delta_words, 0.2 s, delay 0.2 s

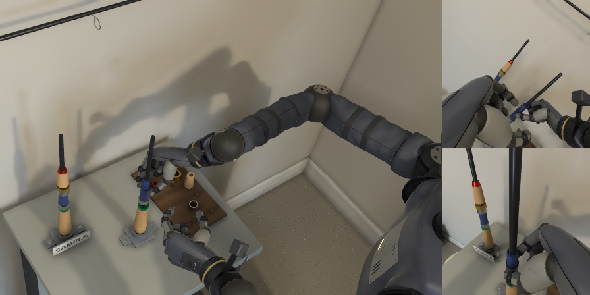R 25 1099 797, -37 83 -42, -78 -4 63, 8, tips 17 30 124, 16 61 126, 6 45 63, -10 43 56, -22 41 51. L 107 998 665, 1 25 97, 100 0 -1, 27, tips 15 -18 125, 15 -76 125, 6 -43 74, -10 -40 66, -21 -39 60. Camera 1303, 14 75 64, 98 -18 0

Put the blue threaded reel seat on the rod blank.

R down 16 tipaway 0 close 8t500514496i502486496m500500501r500500500l501499500 L right 0 open 1t500500500i500499500m500500500r500500500l501500500
